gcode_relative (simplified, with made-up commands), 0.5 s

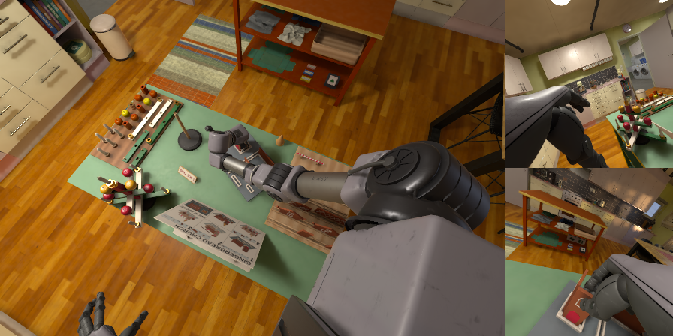R 508 -427 133, 18 -12 -98, -28 -96 6, 1, tips 15 37 124, 21 54 125, 5 53 125, -12 42 56, -28 40 51. L 394 238 394, 50 -28 -82, -87 -9 -49, 96, tips 15 12 123, 26 -105 124, 5 -106 125, -16 -106 122, -40 -102 103. Base. Head -59 69. Camera 189 -48 1001, 19 -31 -93, -85 -52 0

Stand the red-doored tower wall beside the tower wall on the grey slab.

T1 G91 G1 X0.0 Y0.0 Z0.0 A0.0 B0.0 C0.0 S9.0
T1 M100 (thumb) -0.5 -13.0 2.8
T1 M100 (index) 0.2 8.8 2.1
T1 M100 (middle) 0.0 8.7 2.3
